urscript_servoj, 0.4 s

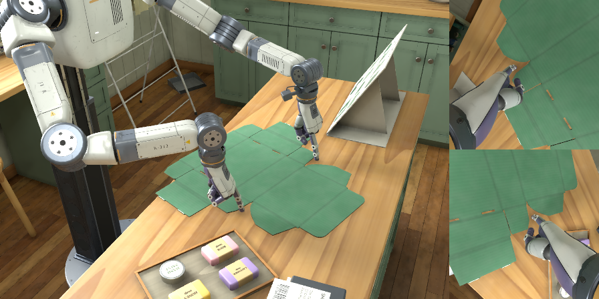R joints 39 27 -51 84 45 -89 21, 502 -167 845, -53 -18 -83, 78 27 -56, 0, tips 26 84 87, 27 143 97, 6 40 64, -10 38 59, -21 38 55. L joints 51 20 -50 53 47 -82 6, 607 219 845, -54 15 -83, -80 21 56, 0, tips 26 -84 87, 27 -144 96, 5 -41 64, -10 -38 58, -21 -38 55. Torso joints 801. Base. Camera 996 -985 1624, -39 74 -55, 89 45 -3
servoj([0.6788, 0.4791, -0.8984, 1.4600, 0.7824, -1.5572, 0.3635]) # right
rq_move(255) # right
set_thumb([0.026, 0.084, 0.087]) # right
set_index([0.027, 0.143, 0.097]) # right
set_middle([0.006, 0.040, 0.064]) # right
set_ring([-0.010, 0.038, 0.059]) # right
set_little([-0.021, 0.038, 0.055]) # right
servoj([0.8908, 0.3523, -0.8669, 0.9192, 0.8195, -1.4293, 0.1083]) # left
rq_move(255) # left
set_thumb([0.026, -0.084, 0.087]) # left
set_index([0.027, -0.144, 0.096]) # left
set_middle([0.005, -0.041, 0.064]) # left
set_ring([-0.010, -0.038, 0.058]) # left
set_little([-0.021, -0.038, 0.055]) # left
set_torso([0.801])
set_base([0.000, 0.000, 0.0000])

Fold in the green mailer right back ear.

servoj([0.6784, 0.4392, -0.9268, 1.4361, 0.7559, -1.5371, 0.3485]) # right
set_thumb([0.027, 0.084, 0.087]) # right
set_ring([-0.010, 0.037, 0.059]) # right
set_little([-0.020, 0.038, 0.055]) # right
servoj([0.8206, 0.3909, -0.9040, 1.0863, 0.8149, -1.4443, 0.2248]) # left
set_thumb([0.027, -0.084, 0.087]) # left
set_index([0.027, -0.142, 0.098]) # left
set_little([-0.020, -0.037, 0.055]) # left
set_torso([0.802])
set_base([0.000, 0.000, 0.0003])
